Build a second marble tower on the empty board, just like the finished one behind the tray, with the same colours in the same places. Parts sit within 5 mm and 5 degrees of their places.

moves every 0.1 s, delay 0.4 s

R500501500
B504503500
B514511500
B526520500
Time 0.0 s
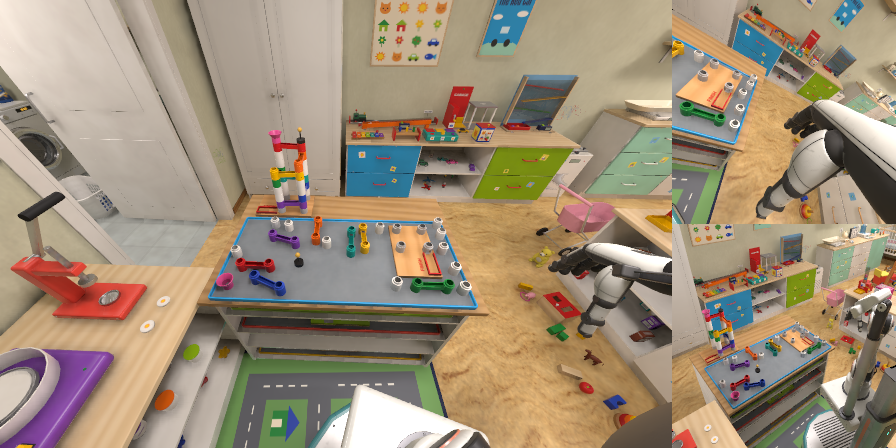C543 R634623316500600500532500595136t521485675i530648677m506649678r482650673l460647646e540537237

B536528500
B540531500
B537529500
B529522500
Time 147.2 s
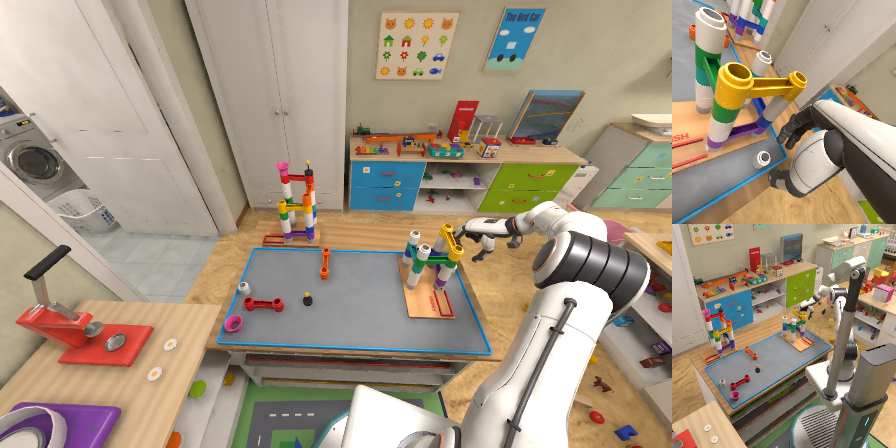C543 R627681396499600499444501583050t521531676i534602678m509602677r486557594l470555584e593577297

R498503500
hold
hold
hold
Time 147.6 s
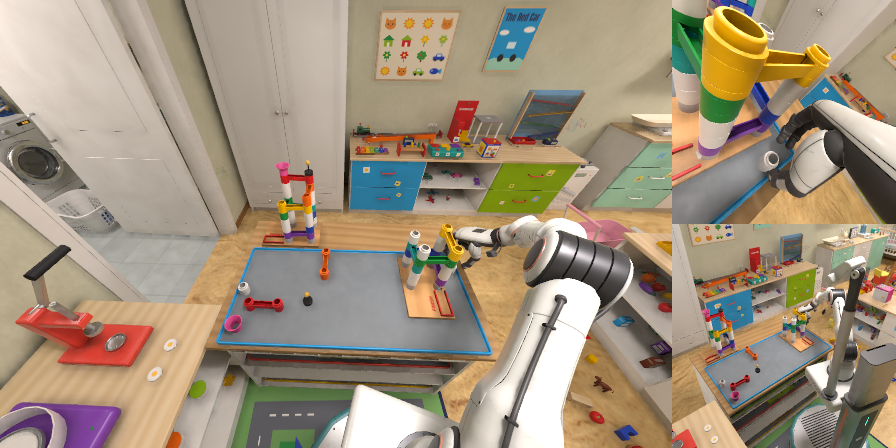C543 R624693398500600499453501588050t521531676i534602678m509602677r486557594l470555584e592579300

hold
R499500500
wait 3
R500507499501500500500
R500515499
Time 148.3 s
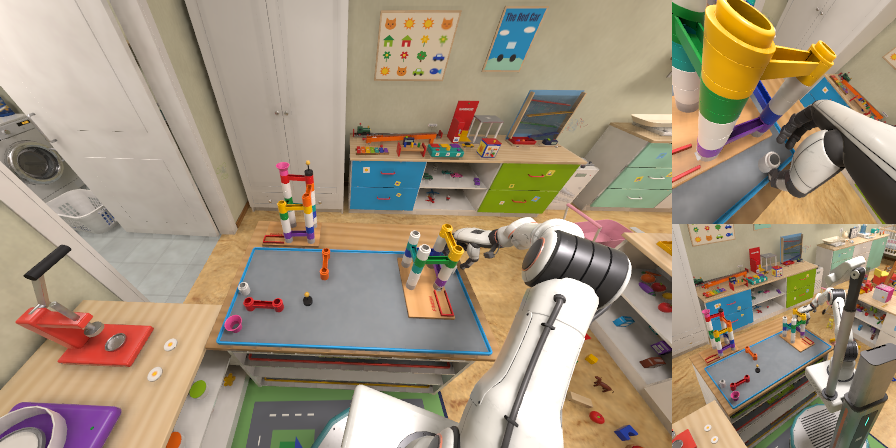C543 R624694399500600499453501588050t521531676i534602678m509602677r486557594l470555584e592579300

R500520499
R500521499t500502500i500497500m500498500
R500518499t500508500i500492500m500493500
R500514499t500512500i500488500m500489500
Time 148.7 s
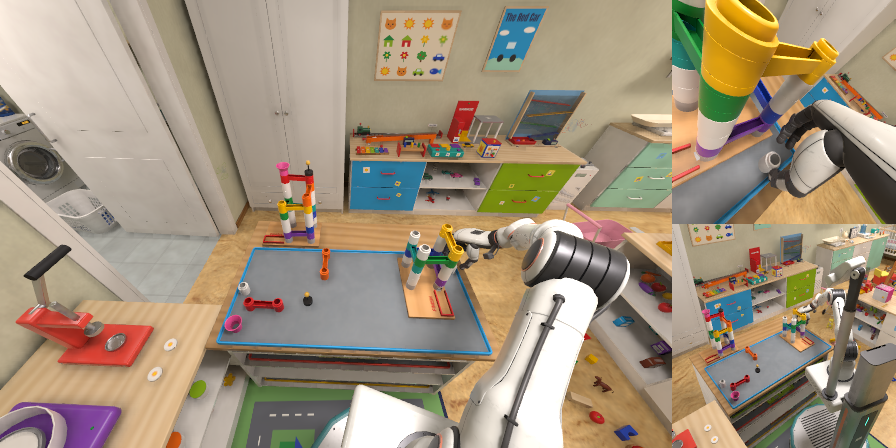C543 R624696399500600500453500588050t521531676i534602678m509602677r486557594l470555584e592580300

R499509499t500506500i500494500m500494500
R499504500t501503500m500499500r500500499
Rt501506498i499498499m500499499r500500496l500501497
Rt501511497i499495498m500496498l501500496
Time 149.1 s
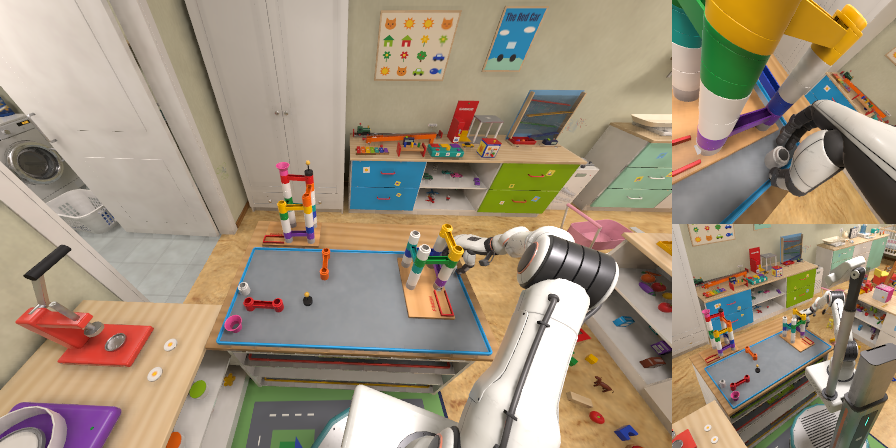C543 R624704399500600500453500588041t521535676i534597678m509598677r486557594l470555584e593584302

Rr500500496l501501496
Ri499494499m500495499r500500496l501501496
Rr500500496
Rr500501496l500501497
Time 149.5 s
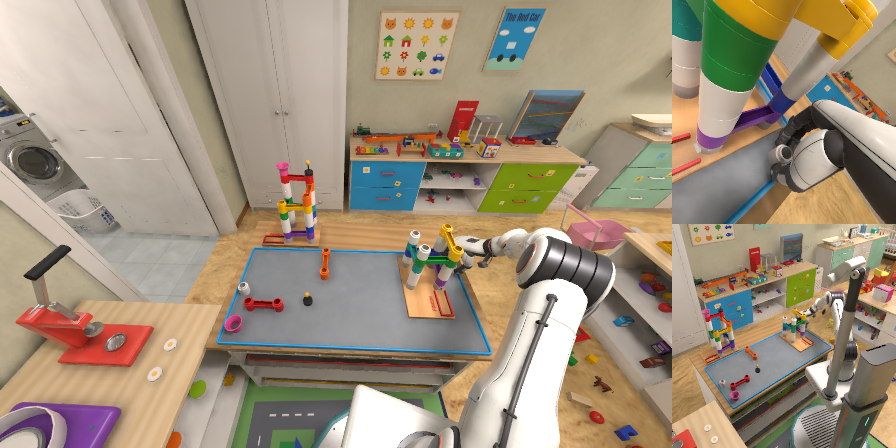C543 R624706399500600500453500588031t521541676i534593678m509594677r486557592l470556583e594585303

R500499499t501509498r500501496l500501497
R500493499
R500484499r499501496l500501497
R499472499
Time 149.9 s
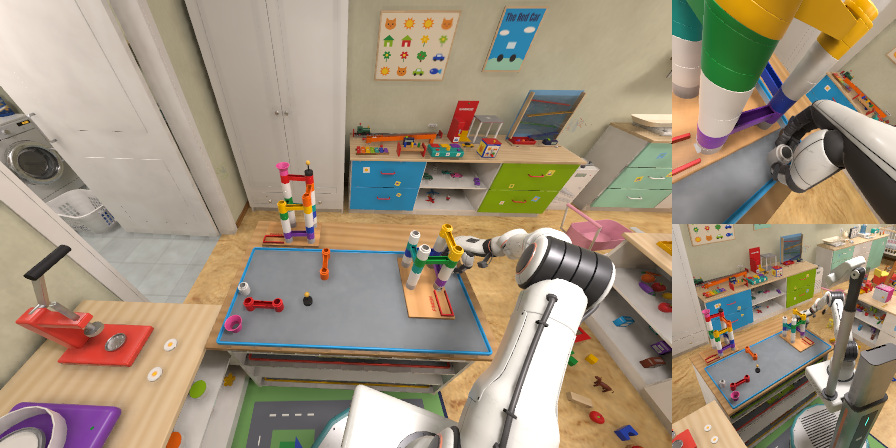C543 R624706399500600500453500588029t521542676i533592678m509593677r486557587l470557578e594585303

R499464499
R499458499i499494499r500502498l500501498
R500453499
R500450500
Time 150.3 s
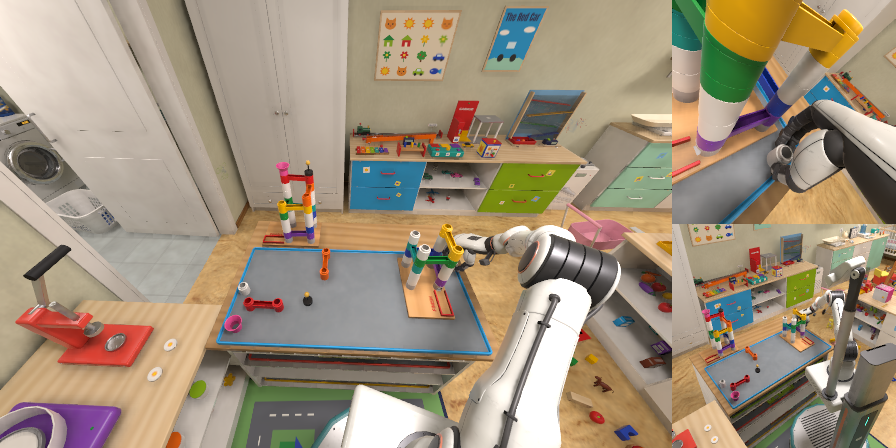C543 R624701399500600500453500588029t521542676i533592678m509593677r486558582l470558575e593583302

R499449500r499502499
R497450499499501500500
R496451499499502500500
R492450500499504501500
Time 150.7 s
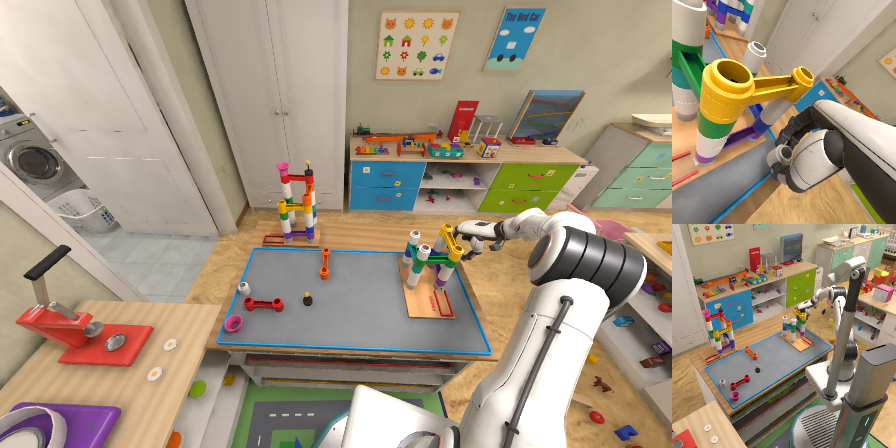C543 R624681399500600501453499588029t521542676i533592678m509593677r486560580l469559572e590574297

R487452500499507501500
R479457501500511500500
R472463501500514500500
R468475501500516500500
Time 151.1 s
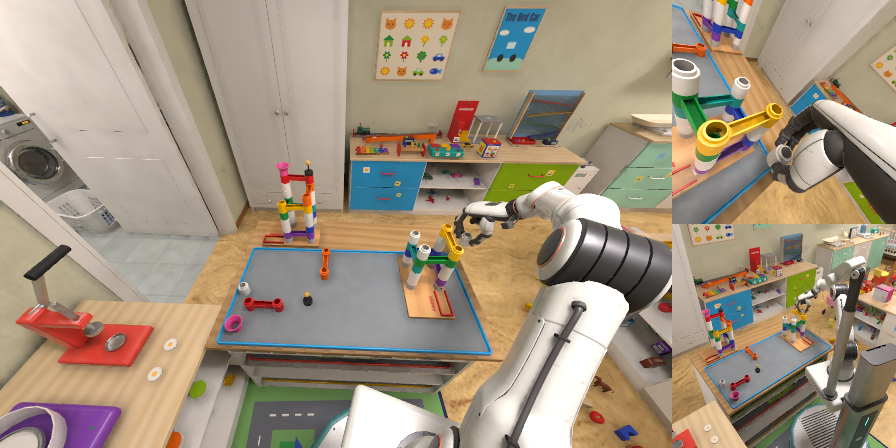C543 R623659399501600500455500589029t521542676i533592678m509593677r485561580l469559572e585566292

R468487501500516499500
R467496501500517500500
R466499501500518500500
R466502502500517500500
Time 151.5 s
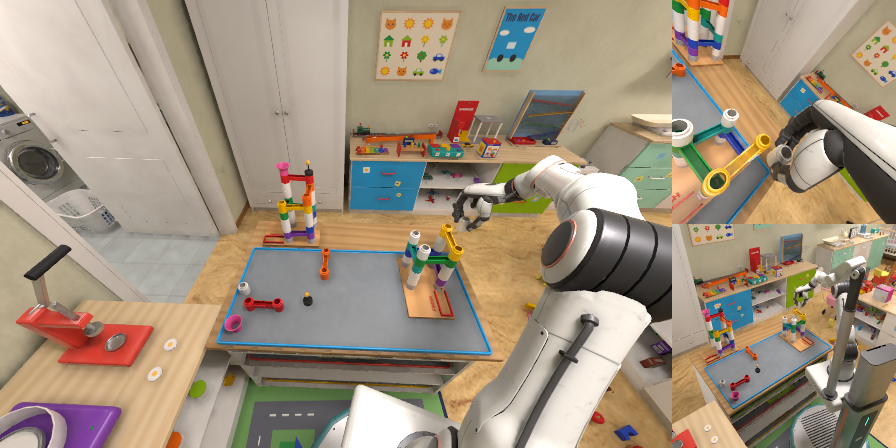C543 R613641400500600500472500596029t521542676i533592678m509593677r485561580l469559572e576555285

R466504502500517500500
R468506502500516499500
R470506503500515499500
R471507504500514500500
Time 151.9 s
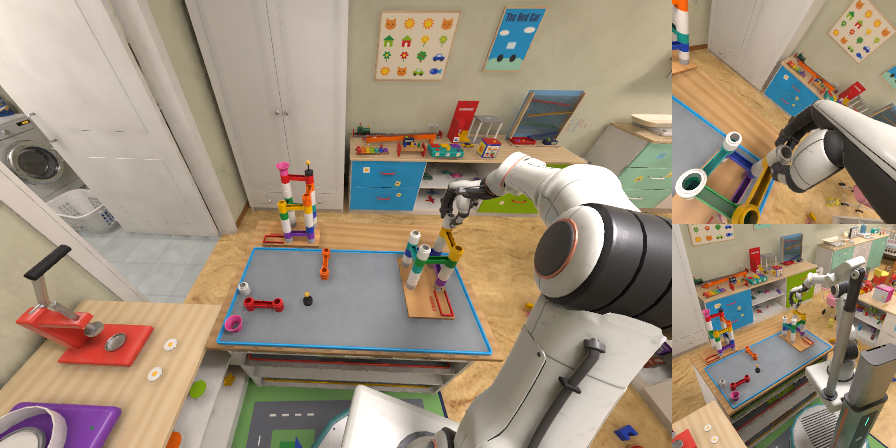C543 R599639400500600500499500600029t521542676i533592678m509593677r485561580l469559572e565548278

R473509504500513500500
R479509504500511500500
R484509504500508500500
R491506502500504500500
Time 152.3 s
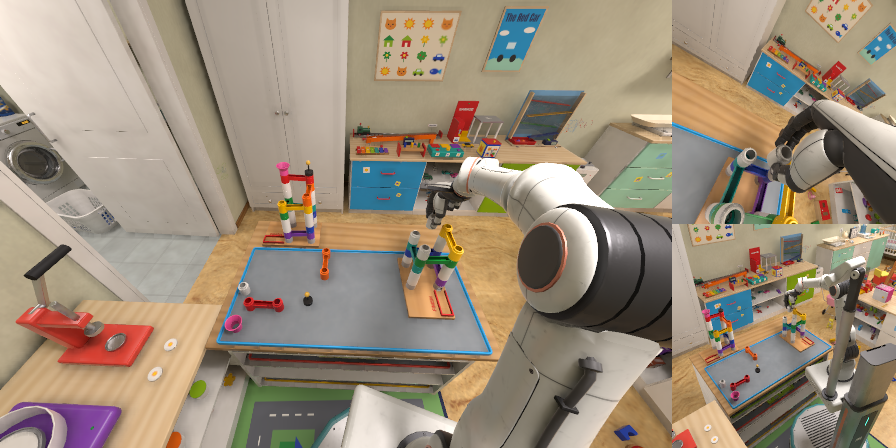C543 R585642402500600500523500597029t521542676i533592678m509593677r485561580l469559572e557545275

Rt500509498i500494498m499495499
hold
hold
hold
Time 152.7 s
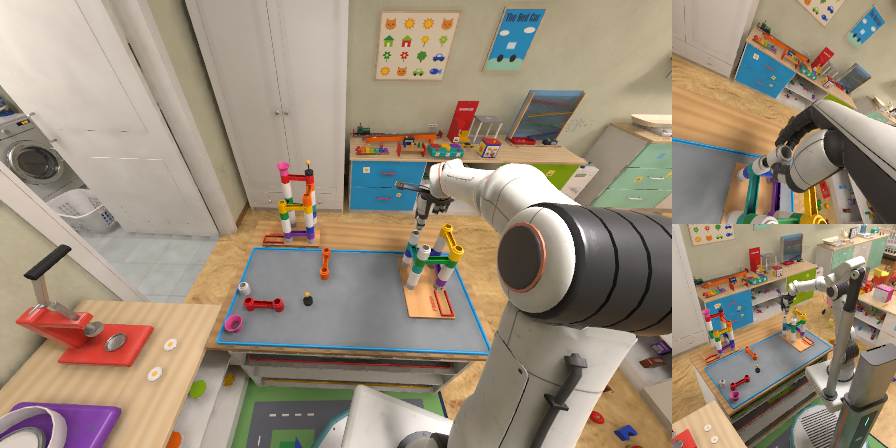C543 R576645404500600500537500593029t521542676i533592678m509593677r485561580l469559572e553545276

hold
hold
R501500498
hold
hold
